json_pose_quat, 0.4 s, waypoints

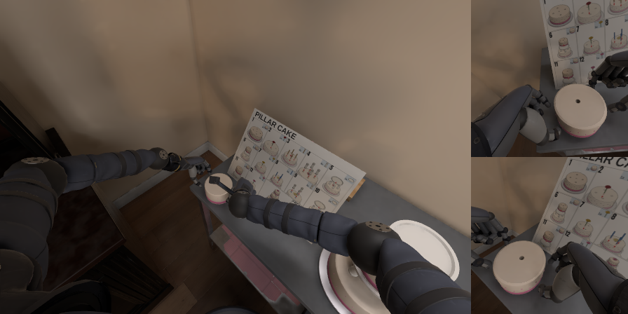R 536 140 44, 12 40 -91, 96 -28 0, 29, tips 15 16 124, 15 78 125, 6 44 74, -10 41 66, -21 39 60. L 573 266 45, -12 -39 -91, -96 28 0, 29, tips 15 -17 124, 15 -77 125, 6 -44 75, -10 -40 66, -21 -39 60. Base. Head 15 49. Camera 126 20 746, 63 17 -75, 26 -97 0
{"right": {"position": [0.536, 0.140, 0.044], "rotation": [0.127, -0.781, -0.587, -0.169], "gripper": 0.029, "thumb": [0.015, 0.016, 0.124], "index": [0.015, 0.078, 0.125], "middle": [0.006, 0.044, 0.074], "ring": [-0.010, 0.041, 0.066], "little": [-0.021, 0.039, 0.060]}, "left": {"position": [0.573, 0.266, 0.045], "rotation": [0.169, 0.589, -0.780, 0.125], "gripper": 0.029, "thumb": [0.015, -0.017, 0.124], "index": [0.015, -0.077, 0.125], "middle": [0.006, -0.044, 0.075], "ring": [-0.010, -0.040, 0.066], "little": [-0.021, -0.039, 0.060]}, "base": [0.000, 0.000, 0.000], "head": [0.262, 0.853]}

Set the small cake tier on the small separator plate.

{"right": {"position": [0.542, 0.159, 0.033], "rotation": [0.126, -0.780, -0.591, -0.164], "gripper": 0.030, "index": [0.015, 0.077, 0.125], "ring": [-0.010, 0.041, 0.065], "little": [-0.021, 0.038, 0.059]}, "left": {"position": [0.568, 0.247, 0.033], "rotation": [0.164, 0.589, -0.781, 0.127], "index": [0.015, -0.078, 0.125], "middle": [0.006, -0.043, 0.074], "little": [-0.021, -0.040, 0.060]}, "base": [0.000, 0.000, 0.001], "head": [0.254, 0.854]}
